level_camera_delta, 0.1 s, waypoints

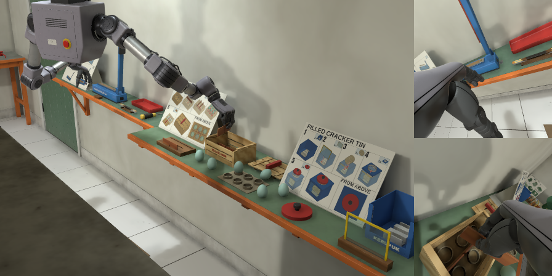R 102 804 2199, 3 100 -2, 86 -4 -51, 0, tips 15 39 124, 21 53 126, 5 53 125, -12 42 56, -28 40 51. L -752 775 2859, 0 100 0, -45 0 -89, 96, tips 15 12 123, 26 -105 124, 5 -106 125, -16 -106 122, -40 -102 103. Base. Camera 956, 0 37 93, 100 0 0

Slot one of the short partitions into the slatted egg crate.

R550514459499514499500t503516493i499490496m500493496r500499501l500500500 L500500500 B500500500
